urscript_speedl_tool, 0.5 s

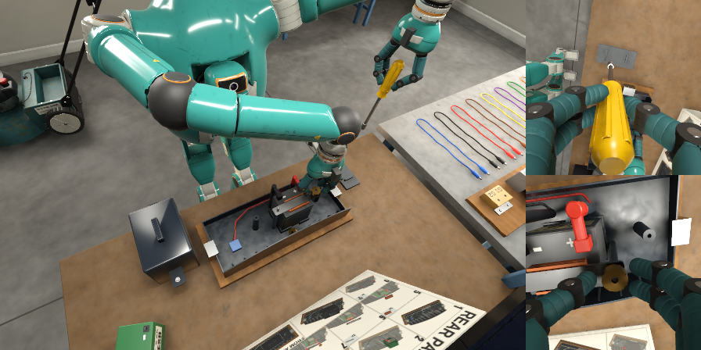R 175 585 352, 2 100 0, 92 -2 40, 29, tips 0 -24 146, 12 22 146, -12 22 146. L 327 377 532, 0 100 0, 61 0 -79, 13, tips 0 16 145, 12 -12 145, -12 -16 146. Base. Camera 742, 5 83 55, 100 -6 0

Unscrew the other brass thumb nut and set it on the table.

speedl(in_tool([0.005, 0.003, 0.000, 0.01, -0.05, 2.24]), a=5) # right
rq_move(195) # right
set_thumb([0.000, 0.000, 0.000]) # right
set_index([0.000, 0.000, 0.000]) # right
set_middle([0.000, 0.000, 0.000]) # right
speedl(in_tool([0.000, 0.000, 0.000, 0.00, 0.00, 0.00]), a=5) # left
rq_move(255) # left
set_thumb([0.000, 0.000, 0.000]) # left
set_index([0.000, 0.000, 0.000]) # left
set_middle([0.000, 0.000, 0.000]) # left
set_base([0.000, 0.000, 0.000])
